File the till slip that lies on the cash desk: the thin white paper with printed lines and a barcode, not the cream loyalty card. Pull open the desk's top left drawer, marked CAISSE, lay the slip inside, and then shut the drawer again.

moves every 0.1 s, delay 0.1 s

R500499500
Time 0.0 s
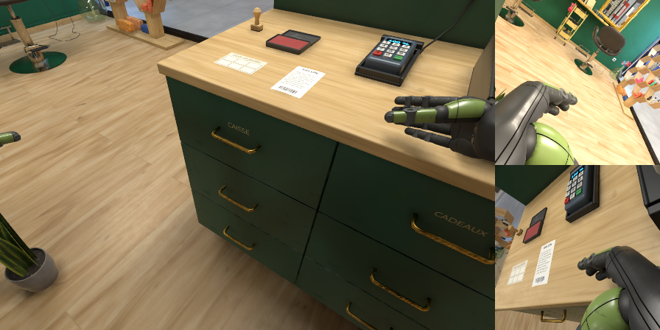C545 R554558337415523548553533578096t515488623i521606624m504606625r487607622l472604602e612602262 L398565332527526593596497473096t515512623i521394624m504394625r487393622l472396602e401620246

Rm500498500
Ri498500500m500481499r500489501l500498501
Ri496500500m500456485r500458494l502476507
Ri495500500m502446462r502437467l506446496
Rm502461457r503451448l507440468
Ri498500500m502484471l505464455
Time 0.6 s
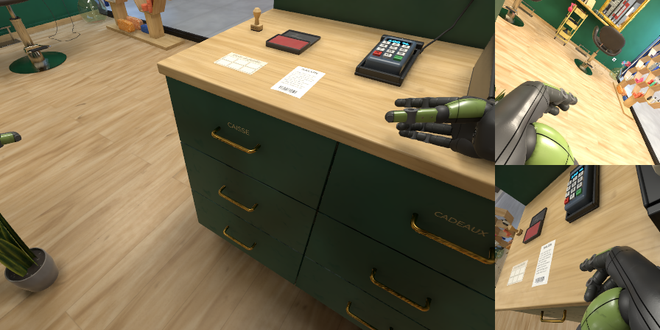C545 R554558337415523548553533578073t515488623i516604624m506547590r489542589l477548596e612602262 L398565332527526593596497473096t515512623i521394624m504394625r487393622l472396602e401620246

Rl501491466
Rm500499494l500501485
Rm500500495r500501495
R499498500l500500497 L499497500
R499493500e500493500 L499493500e500493500
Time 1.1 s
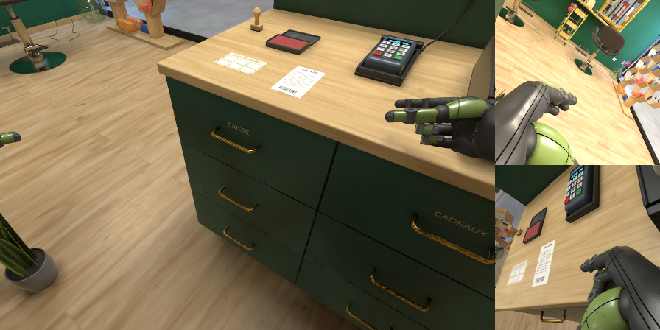C545 R554558337415523548553533578072t515488623i515606624m506543575r490540568l479539561e612602262 L398565332527526593596497473096t515512623i521394624m504394625r487393622l472396602e401620246

R499486500e500486499 L499486500e500486499
R500480500e500481500 L499480500e500481500
R500476500e502477502 L500476500e498478503
R500474501e503475503 L500474501e498477505
R499477501e501478502 L500477501e499478502
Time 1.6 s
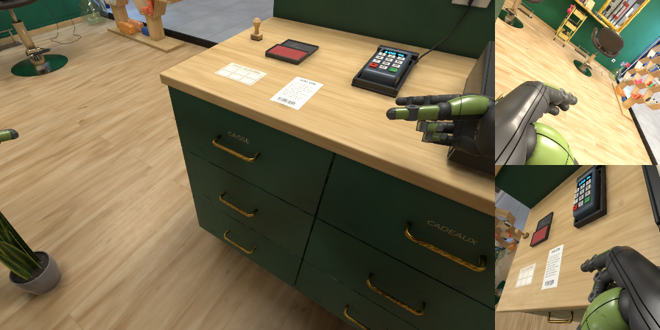C545 R554557337415523548553533578072t515488623i515606624m506544574r490540566l478539559e613602263 L398564332527526593596497473096t515512623i521394624m504394625r487393622l472396602e400620247

R499479500e499480500 L500480500e500480499
R499480500e499481499 L499481500e501480498
R500478500e500479500 L499479500e500479500
R500478500e501478500 L500478500e500479501
R499479500e500480500 L500479500e500480500
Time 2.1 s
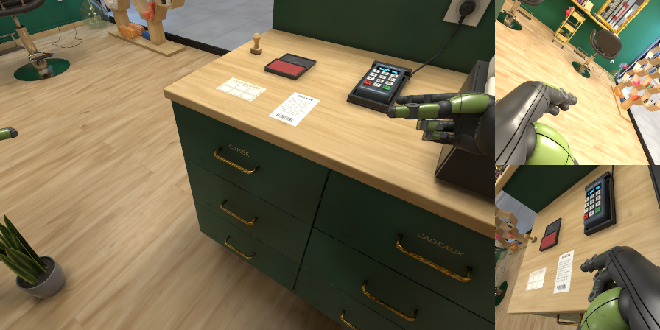C545 R554557337415523548553533578072t515488623i515606624m506544574r490540566l478539559e614600263 L398563332527526593596497473096t515512623i521394624m504394625r487393622l472396602e400618248

R499480500e499481499 L500480500e501481498
R500479499e499480499 L499480499e501480499
R500479499e500480500 L499479499e500480500
R499479500e500480500 L500479500e500480500
R499482500e498483498 L500482500e501481497
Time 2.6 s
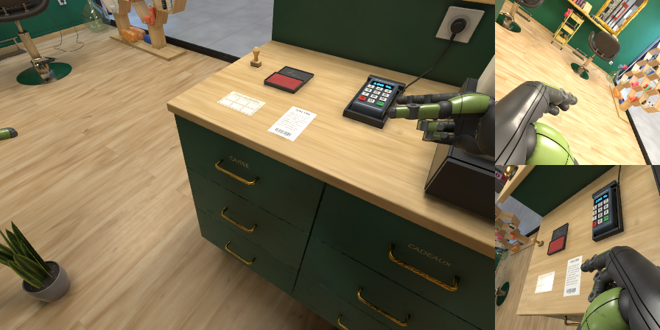C545 R554557337415523548553533578072t515488623i515606624m506544574r490540566l478539559e613600263 L398563332527526593596497473096t515512623i521394624m504394625r487393622l472396602e400619248

R500487500e496488496 L499488500e503485493
R500494500e497495497 L499494499e502493495
hold
R499499499
hold
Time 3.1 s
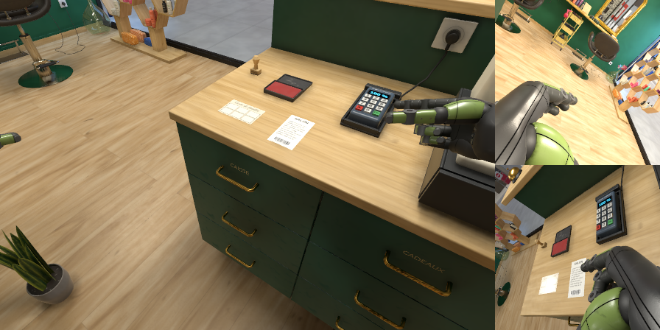C545 R554559337415523548553533578072t515488623i515606624m506544574r490540566l478539559e612602262 L398565332527526593596497473096t515512623i521394624m504394625r487393622l472396602e401620246

L500499500
Rt500503501i500497501 Lt500497501i500503501m500504500r500504500l500502501
R499499501500500499500t500512502i500489502 L502502501500501501500t500489501i500512501m500512500r500512500l500509505
R499498503499500498500t500511501i500489501 L506505502501502503500t500488501m500512500r500512500l500508504
R497498507498499496500i500494500 L512511505501505507500t500488500i500511500m500512500r500512500l501507503
R495498511498499494500i500496500 L517517507502508510500t500489500i500511500m500512500r500512500l501511503
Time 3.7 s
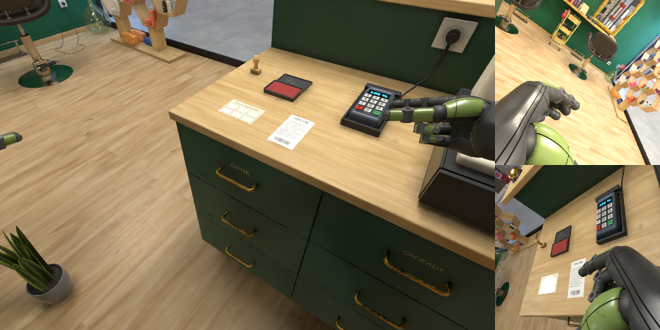C545 R554559338416526547554533578055t515499625i515594625m506544574r490540566l478539559e614598264 L400567333528527592596501470079t515500625i521406625m504406625r488405622l472405607e402621243

R492498516497498491500t500501500 L522523509502509512500t500488500i500512500m500512500r500512500l500513502
R491498519496498489500t500512501i500487501m500500498r500500498l501501499 L525525510502510514500t500488500i500511500m500512500r500512500l499510500
R491498520496498489500t500505500i500497500m501500500r500501500l501500500 L524524511503510514500t500489500i500511500m500512500r500512500l499506499e503504476
R491499519496498489500t500512500i500490500m500500498r500501498l500500499e510456516 L523524510503510513500t500490500i500511500m500511500r500511500l500508499
R492500520496499489500t500495499i500506499m500500501r500500501l500500501e499473524 L523524509502510513500t500491500i500506500m500505500r500505500l500504500
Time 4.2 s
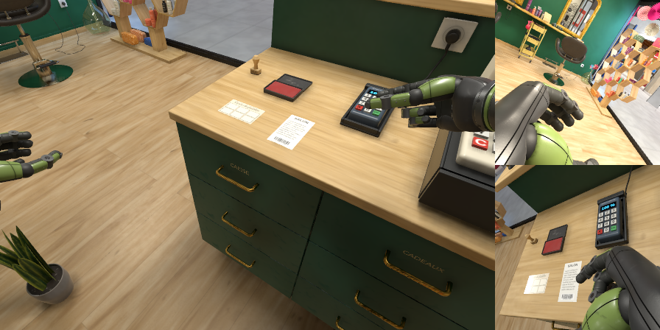C545 R550559347420542543556528578043t515507625i515585626m506544573r490540565l479539559e621581270 L412579338537530588587522456046t515484625i521423626m504423625r488423622l472421609e405625233

R492502521496499489500e487491533 L524524510502510513500t500497500i500504500m500504500r500503500l500504500
R490503521495498489500t500493500 L524524511502510514500m500501500l500502500
R489505521495498488500 L525525511502510514500t500495499i500505499m500503499
R489506522496498487500e478497534 L525525511503511514500t500498500i500501500m500501500r500501500
R489507522496498487500 L526525511503511515500
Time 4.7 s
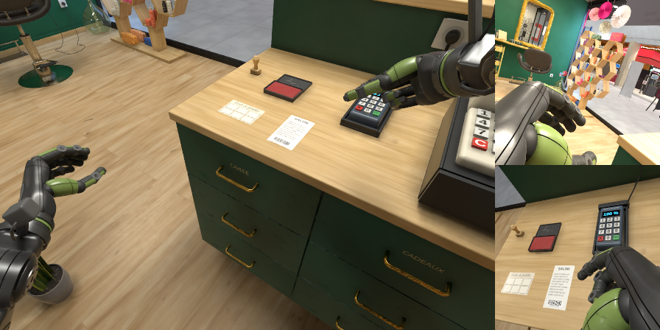C545 R547562358429561536559523577050t515502625i515591625m506544574r490540566l479539560e615574287 L426593343544538581568545442031t515477624i521431625m504430625r488430622l472427609e404625226

R489508521495498488500 L526525510503511515500
R489510521495498488500 L526525510502511514500i500499500
R490511521496498488500 L526525510502510514500
R490512522496499488500 L526524511503511514500
R490514522495499488500 L527525511502511514500
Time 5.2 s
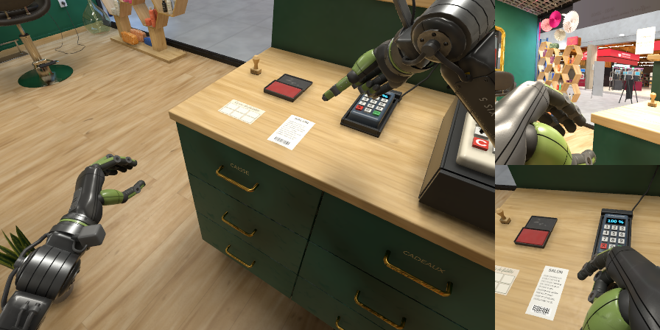C545 R541569371447581526561515578050t515502625i515591625m506544574r490540566l479539560e600572304 L443609349549548573537565433030t515476625i521431626m504431625r488430622l472428609e401623231

R489515521495498488500 L526525510502511515500
R489516521496498487500 L526524510503511515500
R489517521496498487500 L526524510502510514500
R489519521496498488500 L527524510502510515500
R490521521496498488500 L527524510502511515500
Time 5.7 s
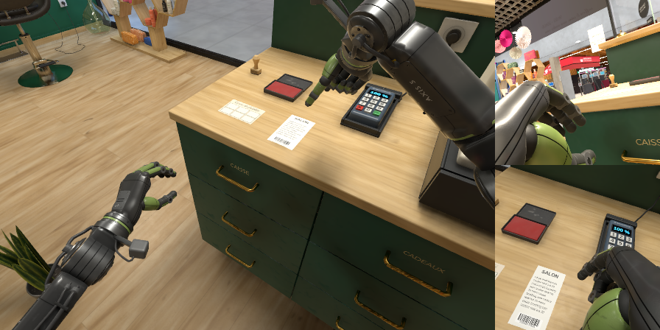C545 R537578382465592517561509579050t515502625i515591625m506544574r490540566l479539560e590570312 L456622355549557566507573432030t515476625i521431626m504431625r488430622l472428609e400621240

R490523521496498488500 L527525511502511515500
R489523521496498488500 L527525511503511514500
R490521518496499489500e476490511 L526523510503510514500
R492517515497499491500e480489509 L525521509502510513500
R495512511498499493500e484493506 L520517507501508511500
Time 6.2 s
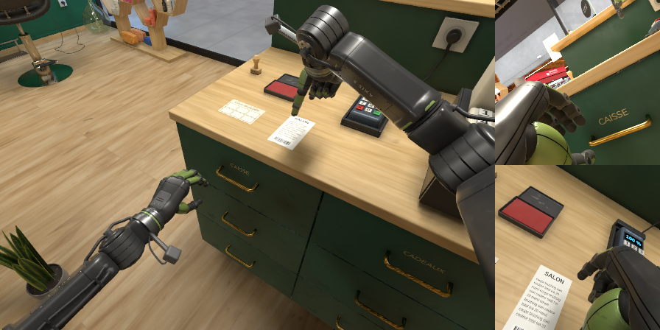C545 R532592394487599506559502581050t515502625i515591625m506544574r490540566l479539560e575566319 L473638361544567560470573439030t515476625i521431626m504431625r488430622l472428609e402615257

R497508506499499496500 L513511504501505507500
R498503503500500498500 L508505502501503504500
R499501500
hold
hold
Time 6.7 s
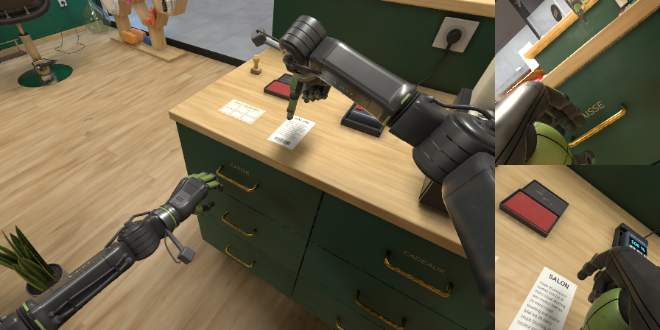C545 R531595397493600504559501581050t515502625i515591625m506544574r490540566l479539560e572565320 L478643363541571558459571443030t515476625i521431626m504431625r488430622l472428609e403614262

hold
hold
R500498498 L500498499
R500497498 L500498498
hold
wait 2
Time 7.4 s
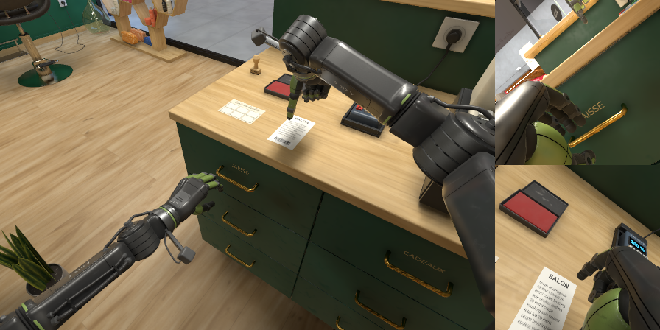C545 R531595397493600505559500581050t515502625i515591625m506544574r490540566l479539560e572565320 L478643362541571557459571442030t515476625i521431626m504431625r488430622l472428609e403614262

R500502500 L503500504
R499505500 L508502510
R499511500 L515506518
R499515501 L519509525
R499519502 L521510528
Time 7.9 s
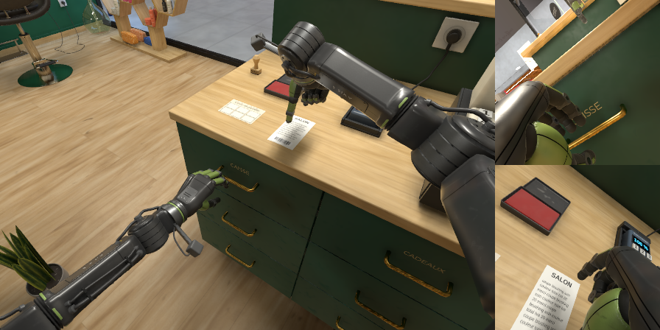C545 R531600398493600505559500581050t515502625i515591625m506544574r490540566l479539560e572567320 L484646370541571557459571442030t515476625i521431626m504431625r488430622l472428609e411614269

R498520502500499500500 L520511526
R498518502 L516511521
R499516501 L512511516
R499511500 L508510510
R499507500 L505507506
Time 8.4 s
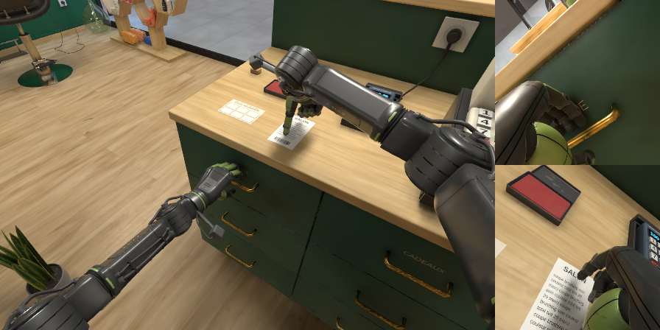C545 R530610399493600504558501582050t515502625i515591625m506544574r490540566l479539560e571571319 L492652381541571557458571443030t515476625i521431626m504431625r488430622l472428609e427613277

L502503503
L500500500m500499500
hold
Lm500497501
R499499499 Lt500494500i500506500m500504501r500505500l500505500
R499501499
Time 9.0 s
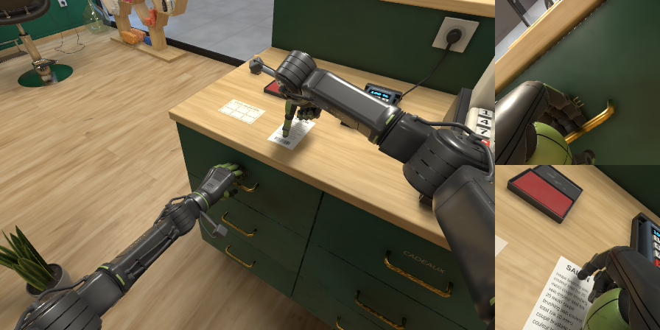C545 R530610400493600505558501581050t515502625i515591625m506544574r490540566l479539560e570571319 L492654382541571558459571443029t515476625i521431626m504432625r488430622l472428609e429613278

R500504499 Lt500494500i500506500m500505500r500505500l500505500
R500505499 Lt500495500i500506500m500506500r500505500l500505500
R500504498 Lt500495500i500506500m500506500r500505500l500505500
R499504498 Lt500495500i500506500m500506500r500505500l500505500
R499498499 Lt500495500i500506500m500506500r500505500l500506500
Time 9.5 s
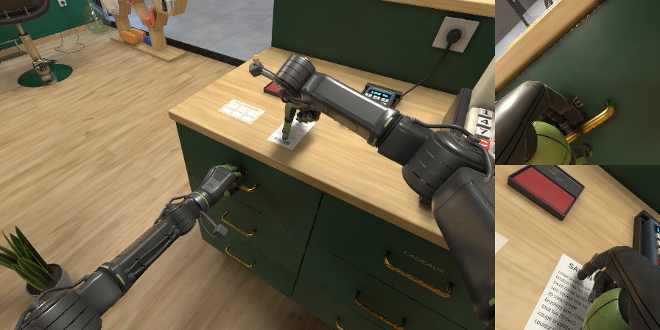C545 R530613399493600505558500581050t515502625i515591625m506544574r490540566l479539560e570572319 L492654382541571557459571443010t515466625i521441626m504441626r488439622l472437609e429613278

Lt500495500i500506500m500506500r500505500l500506500
Lt500495499i500506499m500506499r500505500l500506500
Lt500495499i500502499r500505500l501500500
Lt500497499i500504499m500501499r500508500l501502499
Lt500497499
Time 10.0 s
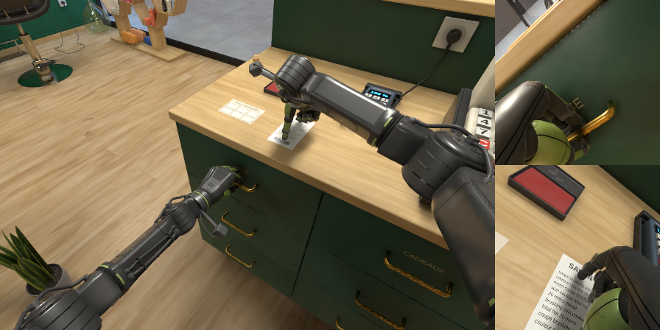C545 R530613400493600504558501582050t515502625i515591625m506544574r490540566l479539560e570572319 L493653382541571557458571443000t515460624i521447626m504449625r488446622l472442610e429613278

R500499498 Lt500493497i499507497m500501499r500502499l500501499
R500503498 Lt502479490i498514493m500505497r501505498l500501500
R499507498 Lt505467481i498521489m501509495r501506497l501502500
R499508498 Lt505466480i499521490l501503499
Li499521490r501506497l501504499
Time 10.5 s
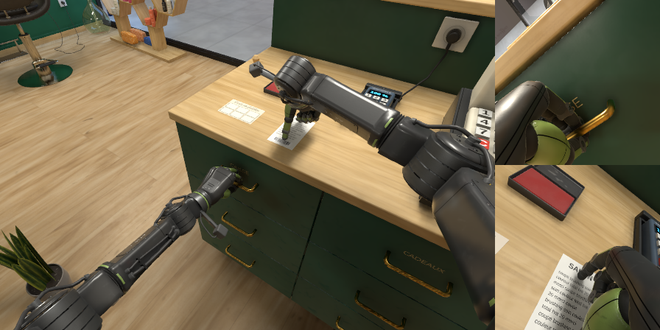C545 R530613400492600505558500582050t515502625i515591625m506544574r490540566l479539560e570572319 L492654382541571557458570443000t515456622i520448625m505451623r487450622l472442610e429613278

L499498499t505468481
Ri499500501 Ll501503499
Rt500503500i500495501 Ll501504499
R500508498t500504500 L497498496
R500509498i501497500 L495498493
